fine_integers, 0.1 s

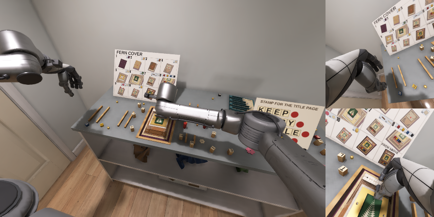R 676 159 22, -2 15 -99, 100 -1 -3, 6, tips 17 35 122, 18 66 124, 7 48 71, -11 45 64. L 519 523 212, 0 0 -100, -97 -26 0, 43, tips 14 -21 134, 25 -80 135, 6 -81 135, -12 -81 131. Base. Head 14 41. Camera 136 24 535, 73 18 -66, 24 -97 0
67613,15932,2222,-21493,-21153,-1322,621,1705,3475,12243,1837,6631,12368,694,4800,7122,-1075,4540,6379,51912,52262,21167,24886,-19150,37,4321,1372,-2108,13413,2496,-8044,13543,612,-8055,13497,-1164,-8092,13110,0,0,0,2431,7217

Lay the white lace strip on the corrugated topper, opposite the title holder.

67646,15967,1712,-21492,-21155,-1334,0,1799,3955,12073,1912,6152,12167,691,4803,7117,-1073,4547,6380,51916,52245,21170,24897,-19159,27,4318,1358,-2118,13412,2497,-8047,13541,611,-8059,13494,-1162,-8058,13111,0,2,-1,2424,7217
